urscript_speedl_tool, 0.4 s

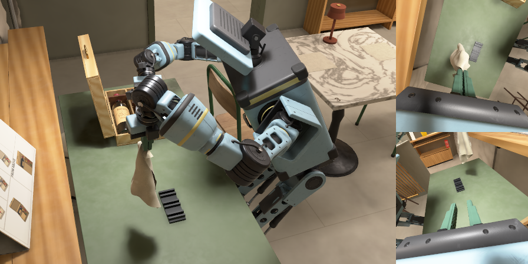R -151 980 1393, 17 46 -87, -98 1 -19, 24. L -118 806 945, -9 98 18, 91 0 42, 2. Base. Camera 1192, 2 62 78, 100 -3 0

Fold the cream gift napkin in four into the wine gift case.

speedl(in_tool([0.017, 0.003, 0.025, -0.06, 0.25, 0.04]), a=5) # right
rq_move(199) # right
speedl(in_tool([0.166, 0.090, -0.014, -0.02, -0.01, 0.15]), a=5) # left
rq_move(249) # left
set_base([0.000, 0.000, 0.000])
